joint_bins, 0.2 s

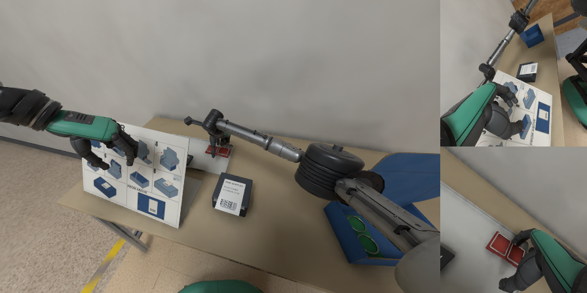R joints 75 7 -77 59 37 -78 74, 632 -10 851, -10 4 -99, 94 -33 -10, 80, tips 15 -1 124, 23 93 125, 7 95 125, -10 40 66, -21 39 60. L joints 70 86 -51 124 116 -71 -34, 378 234 1054, 0 0 -100, -33 94 0, 37, tips 15 -21 124, 24 -73 125, 6 -72 125, -10 -40 66, -22 -39 59. Torso joints 261. Base. Head -2 36. Camera 134 -3 1321, 74 -3 -67, -4 -100 0

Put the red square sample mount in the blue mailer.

128 127 127 126 127 129 128 213 128 128 128 128 128 128 128 128 128 128 128 128 128 128 128 128 128 128 128 128 128 128 96 128 128 128 128 128 128 128 128 128 128 128 128 128 128 128 128 128 128 128 128 128
